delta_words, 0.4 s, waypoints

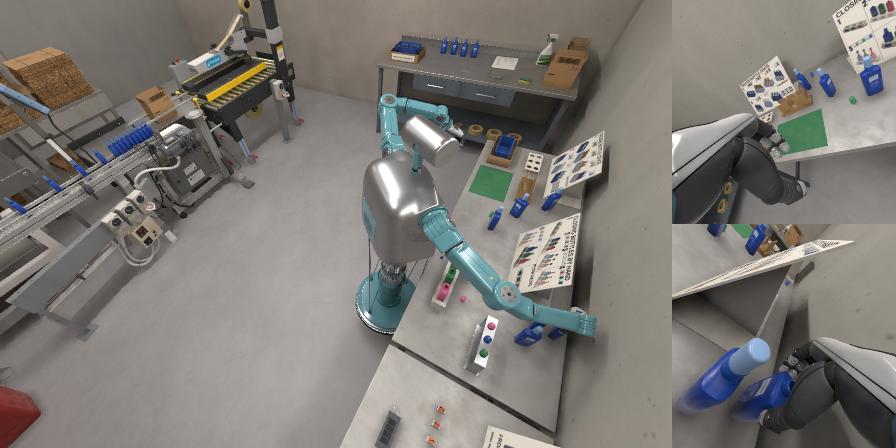R 846 1198 405, 8 99 -8, 74 0 67, 58, tips 15 9 125, 21 81 126, 4 82 126. L 594 999 1352, 0 100 0, -100 0 3, 48, tips 15 -15 124, 21 -78 125, 4 -78 125. Base. Camera 1308, -6 77 63, 100 7 0

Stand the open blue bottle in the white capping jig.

R up 14 cw 1 close 17t501519498i500488499m500492499 L right 1 down 1 away 1 open 1t500500500i500500500 B500500500
